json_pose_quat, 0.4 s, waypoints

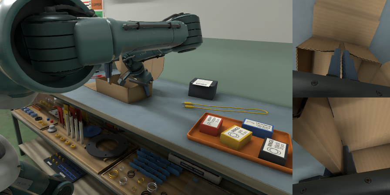R 537 -39 26, 50 -1 -87, 3 100 1, 9. L 505 193 73, 1 0 -100, 100 -3 1, 6. Base. Camera -111 -560 307, 73 59 -34, 64 -77 4
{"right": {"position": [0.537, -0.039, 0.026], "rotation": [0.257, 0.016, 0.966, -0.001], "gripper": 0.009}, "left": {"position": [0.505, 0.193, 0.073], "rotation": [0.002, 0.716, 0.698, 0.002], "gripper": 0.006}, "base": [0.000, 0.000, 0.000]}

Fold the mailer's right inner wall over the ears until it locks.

{"right": {"position": [0.547, -0.099, 0.025], "rotation": [0.262, 0.008, 0.965, 0.001], "gripper": 0.000}, "left": {"position": [0.508, 0.131, 0.072], "rotation": [0.005, 0.708, 0.706, 0.000], "gripper": 0.008}}
